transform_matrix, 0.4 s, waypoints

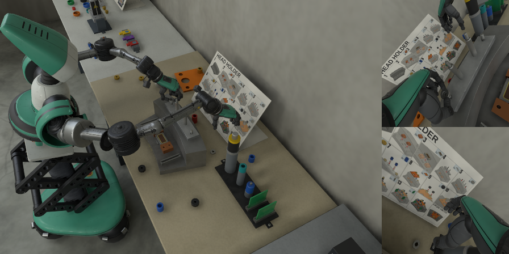R 702 -404 170, 1 0 -100, 100 3 1, 70, tips 15 4 125, 21 89 126, 4 89 125, -13 90 122, -28 92 108. L 566 -155 153, 1 -2 -100, -87 48 -2, 10, tips 18 -29 107, 18 -63 108, 6 -45 63, -10 -43 56, -22 -42 51. Base. Camera 166 -1176 1168, 30 61 -74, 90 -44 -1
right matrix: -0.027 1.000 0.005 0.702 1.000 0.027 0.000 -0.404 0.000 0.005 -1.000 0.170; gripper: 0.070; thumb: 0.015 0.004 0.125; index: 0.021 0.089 0.126; middle: 0.004 0.089 0.125; ring: -0.013 0.090 0.122; little: -0.028 0.092 0.108
left matrix: -0.485 -0.874 0.015 0.566 -0.875 0.485 -0.016 -0.155 0.007 -0.021 -1.000 0.153; gripper: 0.010; thumb: 0.018 -0.029 0.107; index: 0.018 -0.063 0.108; middle: 0.006 -0.045 0.063; ring: -0.010 -0.043 0.056; little: -0.022 -0.042 0.051
base: 0.000 0.000 0.000

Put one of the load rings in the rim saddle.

right matrix: -0.027 1.000 0.005 0.702 1.000 0.027 0.000 -0.404 0.000 0.005 -1.000 0.171; thumb: 0.016 0.004 0.125; middle: 0.004 0.090 0.125; ring: -0.013 0.089 0.122
left matrix: -0.487 -0.874 0.010 0.566 -0.874 0.487 -0.010 -0.155 0.004 -0.014 -1.000 0.147; gripper: 0.000; thumb: 0.017 -0.034 0.104; index: 0.019 -0.055 0.105; ring: -0.010 -0.043 0.055
